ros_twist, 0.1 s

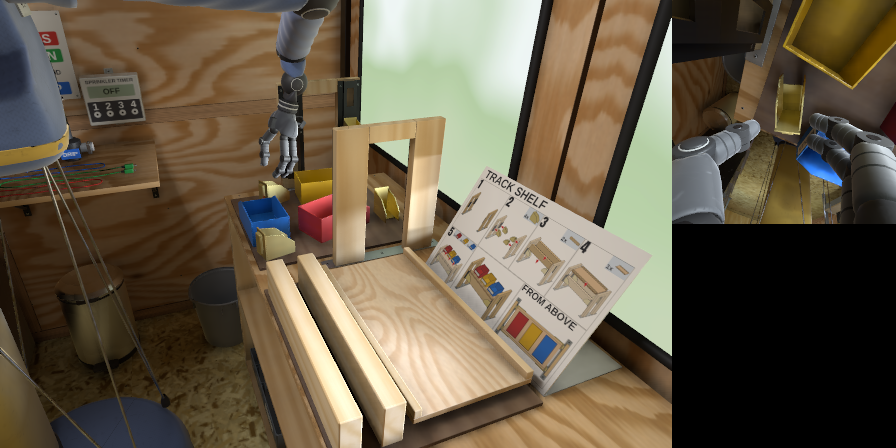R 699 184 133, -29 9 -95, 16 -98 -14, 64, tips 0 -44 176, 15 43 178, -15 43 179. Base. Camera 172 -1077 661, 45 75 -48, 86 -51 0

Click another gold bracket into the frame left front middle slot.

twist: {linear: {x: -0.003, y: 0.002, z: -0.051}, angular: {x: 0.00, y: 0.00, z: 0.00}}
gripper: {position: 0.065}
thumb: {thumb_x: 0.000, thumb_y: 0.000, thumb_z: 0.000}
index: {index_x: 0.000, index_y: 0.000, index_z: 0.000}
middle: {middle_x: 0.000, middle_y: 0.000, middle_z: 0.000}
cmd_vel: {linear: {x: 0.000, y: 0.000}, angular: {z: 0.00}}
